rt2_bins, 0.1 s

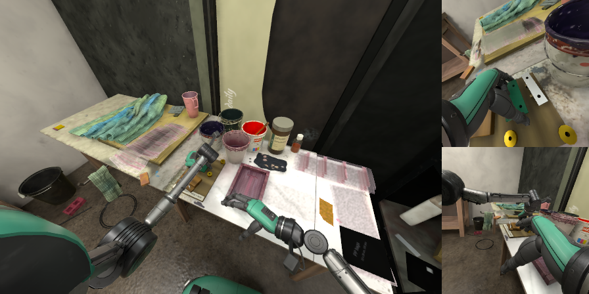R 329 61 93, -13 70 -70, 61 61 50, 96, tips 15 -12 123, 21 106 124, 4 106 125, -13 107 122, -28 104 102. L 572 286 19, 28 -5 -96, -15 -99 1, 68, tips 15 10 124, 15 -103 125, 6 -43 74, -10 -40 66, -22 -39 60. Base. Camera 140 25 595, 69 23 -69, 29 -96 -4

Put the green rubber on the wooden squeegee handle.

0 128 128 128 128 128 128 0 128 128 128 128 128 128 128 128 128 128 128 128 128 128 128 128 128 128 128 128 128 75 128 128 128 128 128 128 128 128 128 128 128 128 128 128 128 128 128 128
